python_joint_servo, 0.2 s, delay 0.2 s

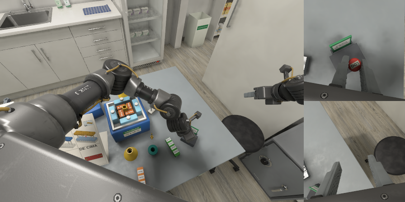R joints 106 44 -124 102 -37 -14 -56, 647 -279 304, 54 20 -81, 35 -94 0, 50. L joints 72 6 -111 95 -38 -35 -69, 473 -73 106, 31 -41 -86, -80 -60 0, 21. Torso joints 882. Base. Head 19 52. Camera 121 24 771, 58 20 -79, 32 -95 0
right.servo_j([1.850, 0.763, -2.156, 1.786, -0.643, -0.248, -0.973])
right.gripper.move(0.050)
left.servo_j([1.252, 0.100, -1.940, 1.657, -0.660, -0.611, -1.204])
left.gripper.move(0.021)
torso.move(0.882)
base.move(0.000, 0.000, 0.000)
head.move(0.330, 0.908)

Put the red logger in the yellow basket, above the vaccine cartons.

right.servo_j([1.850, 0.764, -2.156, 1.786, -0.643, -0.248, -0.973])
left.servo_j([1.325, 0.105, -1.883, 1.747, -0.782, -0.607, -1.087])
left.gripper.move(0.015)
